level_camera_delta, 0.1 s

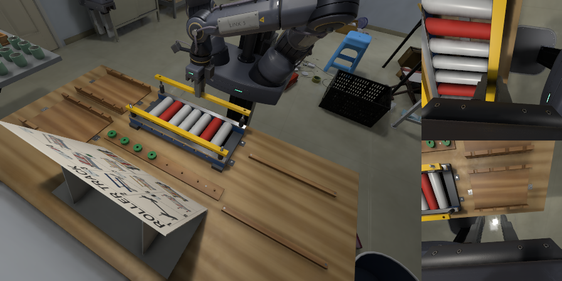R -346 311 724, 0 100 0, -88 0 48, 34. L -10 444 587, 0 100 0, 47 0 88, 17. Camera 1372, 5 77 63, 100 -7 0

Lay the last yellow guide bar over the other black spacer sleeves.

R500500500 L501505500500500500483
